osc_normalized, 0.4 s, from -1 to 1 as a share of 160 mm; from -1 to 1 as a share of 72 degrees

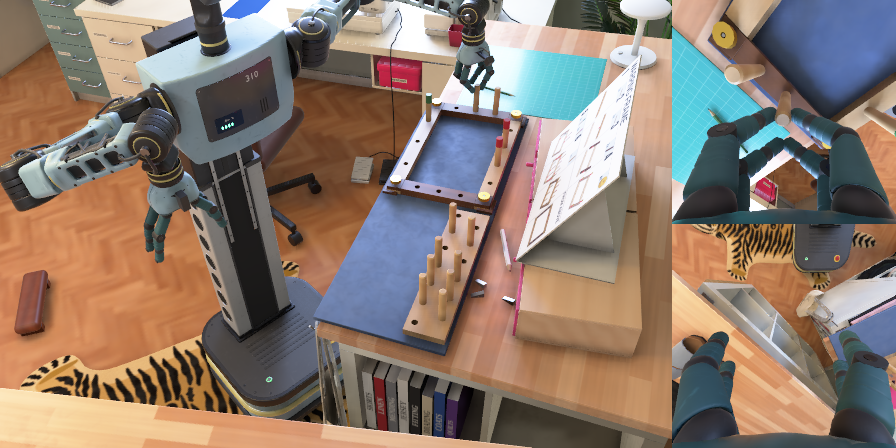R 400 -302 1217, 0 0 -100, 0 100 0, 112, tips 19 -66 131, 19 66 131, -19 66 131, -19 -66 131. L 228 648 1030, 2 5 -100, -27 -96 -5, 11, tips 18 13 129, 19 -14 131, -19 -6 128, -19 6 128. Base. Camera 1310 -572 2049, -61 40 -69, 62 78 -9

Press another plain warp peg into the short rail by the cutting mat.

[0.002, 0.010, 0.002, 0.000, 0.000, 0.000, -1.00, 0.000, 0.000, 0.000, 0.000, 0.000, 0.000, 0.000, 0.000, 0.000, 0.000, 0.000, 0.000, 0.031, -0.047, 0.149, 0.000, 0.003, 0.000, 0.53, 0.000, 0.054, 0.009, 0.000, -0.045, 0.003, 0.000, -0.078, 0.017, 0.000, 0.078, 0.017, 0.000, 0.000, 0.000]
